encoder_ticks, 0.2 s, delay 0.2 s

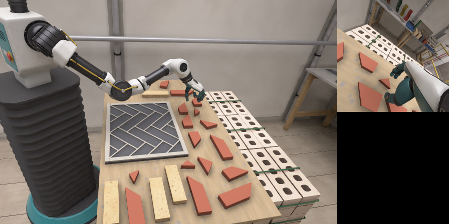R joints 35 32 70 9 -76 30, 556 -544 994, -1 1 -100, 75 -67 -1, 48, tips 15 16 124, 24 78 125, 7 79 125, -10 40 66, -21 39 60. Torso joints 424. Base. Camera -359 -1086 1616, 65 50 -57, 65 -75 8
2451,2416,2850,2155,1178,2391,48,15,16,124,24,78,125,7,79,125,-10,40,66,-21,39,60,424,0,0,2048

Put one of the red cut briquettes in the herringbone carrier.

2533,2376,2637,2052,1297,2444,50,15,14,124,24,79,125,7,79,125,-10,40,67,-21,40,60,424,0,0,2048
